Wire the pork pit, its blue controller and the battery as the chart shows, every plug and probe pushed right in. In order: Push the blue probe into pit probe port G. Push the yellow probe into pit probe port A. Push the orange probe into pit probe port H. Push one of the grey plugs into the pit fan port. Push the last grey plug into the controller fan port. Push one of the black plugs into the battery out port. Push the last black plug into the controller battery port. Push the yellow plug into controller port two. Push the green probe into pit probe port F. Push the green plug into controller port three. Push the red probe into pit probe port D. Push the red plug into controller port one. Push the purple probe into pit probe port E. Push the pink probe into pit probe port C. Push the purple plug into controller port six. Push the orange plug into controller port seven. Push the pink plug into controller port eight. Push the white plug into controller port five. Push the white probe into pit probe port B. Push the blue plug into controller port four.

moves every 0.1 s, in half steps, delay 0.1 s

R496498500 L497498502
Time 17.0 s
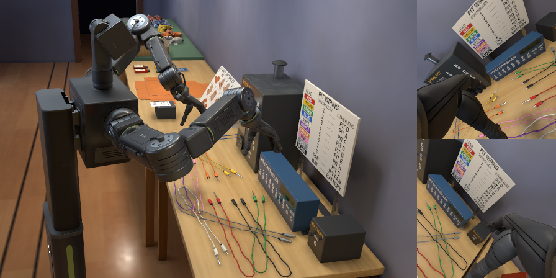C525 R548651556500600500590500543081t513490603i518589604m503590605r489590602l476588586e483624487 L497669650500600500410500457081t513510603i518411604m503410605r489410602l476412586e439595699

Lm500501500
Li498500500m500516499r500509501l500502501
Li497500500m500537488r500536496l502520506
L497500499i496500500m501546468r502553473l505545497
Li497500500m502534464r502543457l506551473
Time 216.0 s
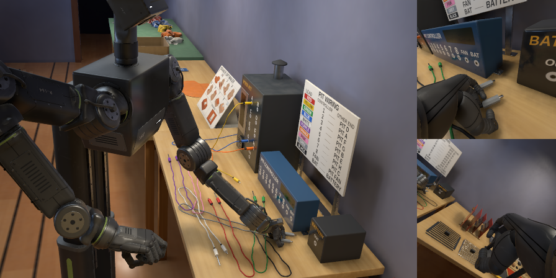C525 R479665440534594504593466513013t514522591i514558591m506537562r491534556l482533550e401572446 L582751576550585483469499405010t514477591i514445591m505464562r492466555l482467550e498679599

L499500503i501505500
Lt500498500i501505500
Lt500498500i501505500
Lt500498500i500505500
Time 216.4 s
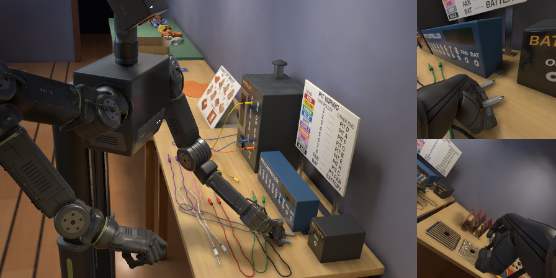C525 R479665440534594504593466513013t514522591i514558591m506537562r491534556l482533550e401572446 L582751576550585483468499405004t515474591i515450592m505464562r492466555l482467550e498679599

Lt500501499i500501499
Lt500497498i500504498m500500499r500500499l500500499
Lt500495498i501506497m500500497r500500497l501500498
Lt500496499i501504499
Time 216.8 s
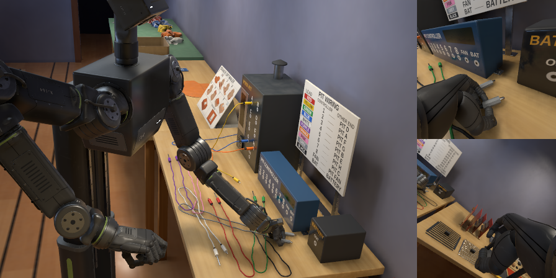C525 R479665440534594504593466513013t514522591i514558591m506537562r491534556l482533550e401572446 L582751576550585483468499405003t515473590i515452591m505464561r492466554l482467549e498679599

Lt500498499m500500497r500500497l501500498
Lt500497499
Lm500500498r500499498l500499499
hold
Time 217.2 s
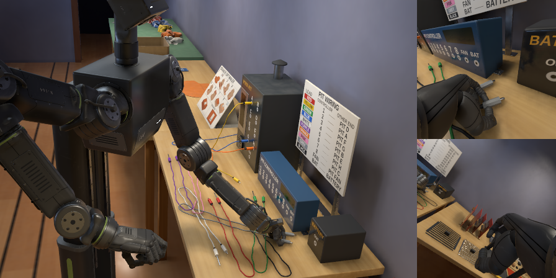C525 R479665440534594504593466513013t514522591i514558591m506537562r491534556l482533550e401572446 L582751576550585483468499405003t515474590i516452592m505464558r492466551l483467547e498679599

hold
L500492504499502498500t501494498i501505497l500500499
L499484510497502499500t501492497i501508496m500499498r500499498l500500498
L496474516495504499500t501491497m500500498
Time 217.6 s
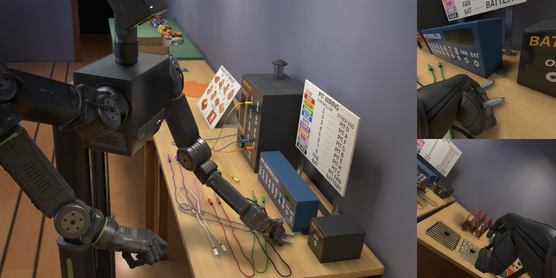C525 R479665440534594504593466513013t514522591i514558591m506537562r491534556l482533550e401572446 L582750577550585482468499405003t515473590i516453592m505463557r492465550l482466546e497679601

L491466524492504502500m500500498r500500498l500500498
L485460530492504502500m500500498r499499498e472508562
L478458537490502503500t501490495i502510494l500499499
L466458544490504503500t501489494i502511493m500499498l500499499
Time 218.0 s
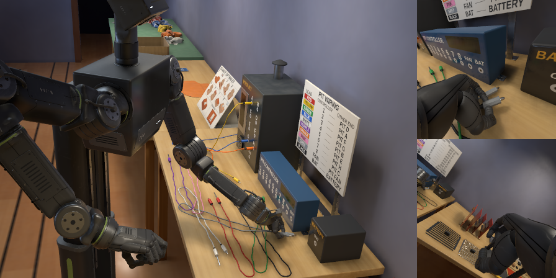C525 R479665440534594505593466513013t514522591i514558591m506537562r491534556l482533550e401572446 L580744581549584478466495406002t515473590i515453592m505463554r491464548l482466544e493681610

L458458551488508500500t502487493i503512492
L447452563484514496500t502486493i502514491
L440448571478520490500t502484492i502515490
L440442574471526487500t502484491e423460643
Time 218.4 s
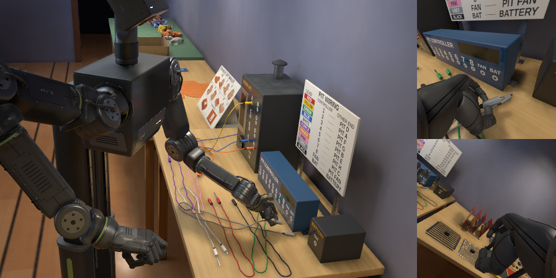C525 R479665440534594505593466513013t514522591i514558591m506537562r491534556l482533550e401572446 L572737589548582468460487409002t515472590i516453591m505462553r491464547l482465543e482680626

L445442571467530485500i503515490r500500499e432444642
L462450556470526485500e453444615
L477462540475518490500
L490478522
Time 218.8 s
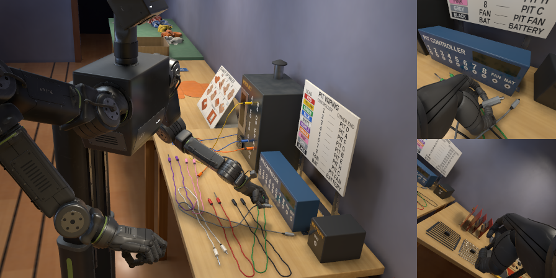C525 R478664441534594504593466513013t514522591i514558591m506537562r491534556l482533550e401572446 L565728599548571448446477419002t514472590i516453591m505462553r491464547l482465543e473672645

L496490509492504498500t502486493i502514491
Lt502491496i502510495
Lt502493497i501508496
hold
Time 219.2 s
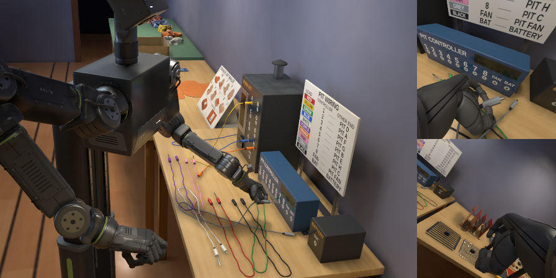C525 R479665440534594504593466513013t514522591i514558591m506537562r491534556l482533550e401572446 L565727599547569445445474421002t515472590i515453592m505462553r491464547l482465543e472670648

hold
L499498503 B498503505
B491510518
B480519536
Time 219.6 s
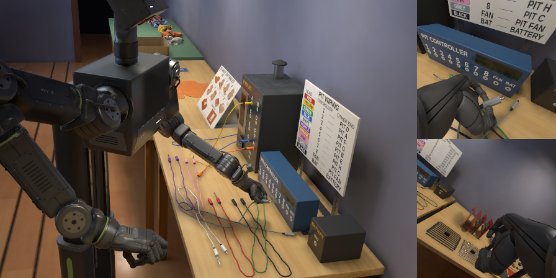C525 R481665442534594506593466514013t514522591i514558591m506537562r491534556l482533550e403572447 L563727603548569446447475419003t515473590i516453592m505462553r491464547l482465543e470670651

B471526552
B467531561
L494500509 B467532561
B470528554
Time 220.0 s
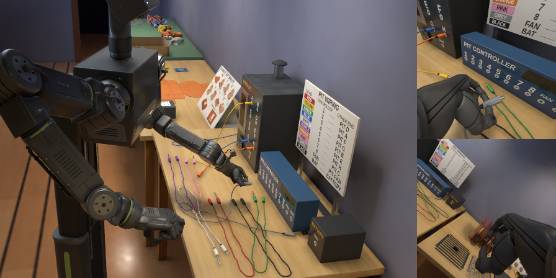C525 R489664468533594510589466530013t514522591i514558591m506537562r491534556l482533550e412572458 L544727640557568454460474412003t515473590i516453592m505462553r491464547l482465543e445670670

B477521542
B488512524
B500507512
B511512515
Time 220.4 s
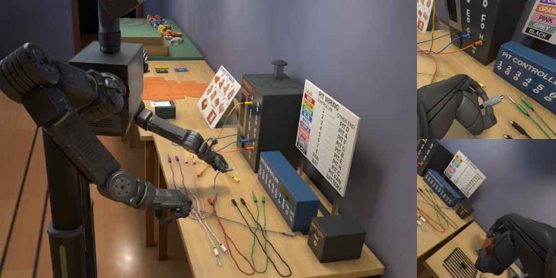C525 R492664480532594513586465537013t514522591i514558591m506537562r491534556l482533550e417572464 L532726656561568459468474409003t516473590i516453592m505462553r491464547l482465543e432670678

B521523528
B529535541
B534542550
B537546554
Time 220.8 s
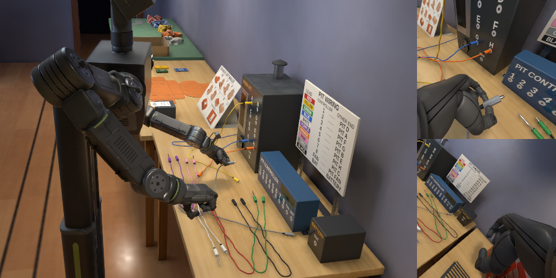C525 R515665500530594517582466546013t514522591i514558591m506537562r491534556l482533550e440572477 L536727680564569466478474406003t516473590i516453592m505462553r491464547l482465543e433670691

B536544553
B531538546
B523528535
B514516521
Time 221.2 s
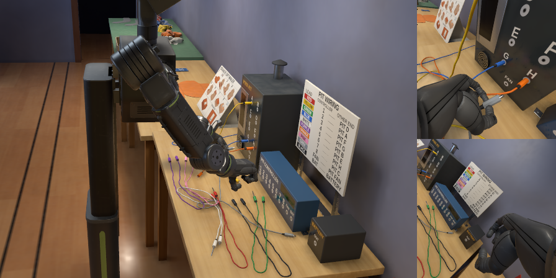C525 R539665531527594520575466557013t514522591i514558591m506537562r491534556l482533550e468572497 L536728712568569475491474404003t516473590i516453592m505462553r491464547l482465543e431670708

hold
hold
hold
hold
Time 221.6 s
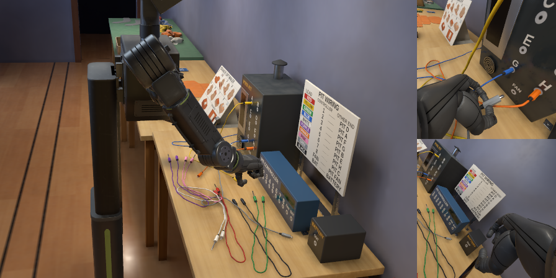C525 R540665532527594521574466558013t514522591i514558591m506537562r491534556l482533550e471572498 L534726713569569476492474404003t516473590i516453592m505462553r491464547l482465543e431670709

hold
hold
hold
hold
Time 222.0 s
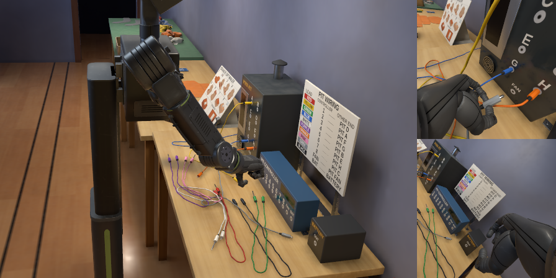C525 R541665533527594521574466558013t514522591i514558591m506537562r491534556l482533550e471572498 L535727714569569476492474404003t516473590i516453592m505462553r491464547l482465543e431670709

hold
Lt499492497
hold
hold
